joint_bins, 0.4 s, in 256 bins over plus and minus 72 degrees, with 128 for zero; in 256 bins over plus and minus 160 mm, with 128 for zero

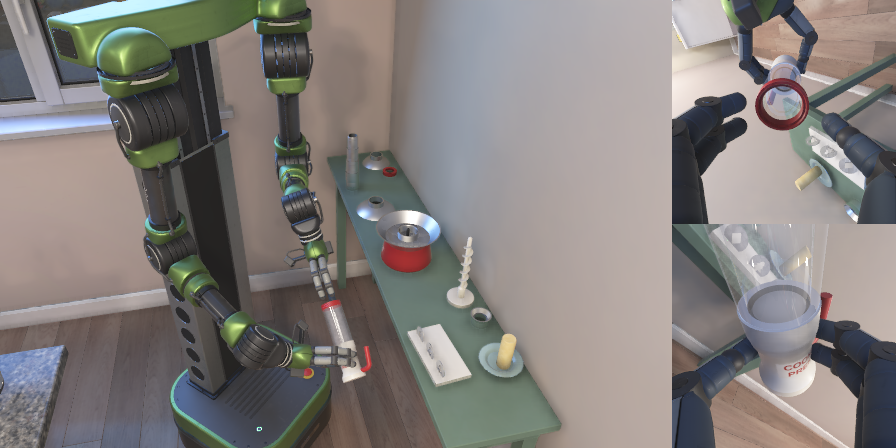R joints 13 -15 97 45 -77 -42, 489 -131 810, 77 60 -23, 47 -28 84, 39, tips 0 -28 145, 12 28 146, -12 28 146. L joints -49 -19 127 -16 -90 -4, 381 -43 899, 67 -52 -53, -19 57 -80, 62, tips 0 41 145, 12 -39 146, -12 -39 147. Torso joints 633. Base. Camera 936 -833 1806, -45 67 -58, 84 55 -1

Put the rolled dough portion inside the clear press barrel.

128 128 128 128 128 128 49 128 128 128 128 128 128 128 128 128 144 136 126 137 121 126 127 128 128 128 128 128 128 128 128 128 128 128 128 128
